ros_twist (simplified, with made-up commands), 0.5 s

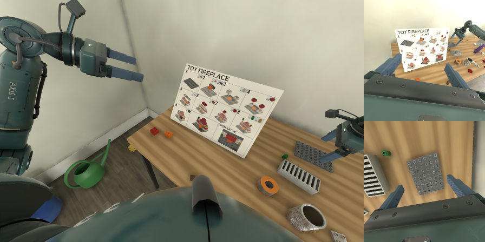R 458 -512 71, 11 4 -99, 84 -54 7, 110. L 456 199 350, 48 -76 -43, -86 -52 -3, 110. Base. Camera 110 11 499, 70 10 -71, 14 -99 0

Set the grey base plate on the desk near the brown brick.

right_twist: {linear: {x: 0.016, y: -0.014, z: -0.037}, angular: {x: -0.06, y: 0.18, z: 0.10}}
right_gripper: {position: 0.110}
left_twist: {linear: {x: 0.000, y: 0.000, z: 0.000}, angular: {x: 0.00, y: 0.00, z: 0.00}}
left_gripper: {position: 0.110}
cmd_vel: {linear: {x: 0.000, y: 0.000}, angular: {z: 0.000}}
